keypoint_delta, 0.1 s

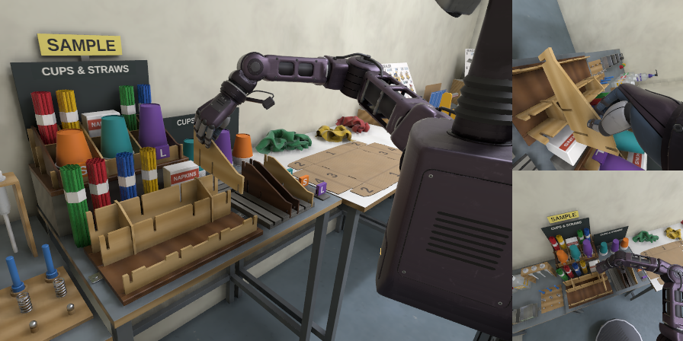R -101 249 752, -30 90 32, -55 11 -83, 1, tips 13 31 104, 17 46 106, 3 43 105, -11 39 102, -24 40 91. Base. Camera 452, 2 39 92, 100 -5 0

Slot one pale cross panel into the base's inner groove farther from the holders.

R458503460498500495503499503t500509497i500495498m500499499r501498500 B500500500
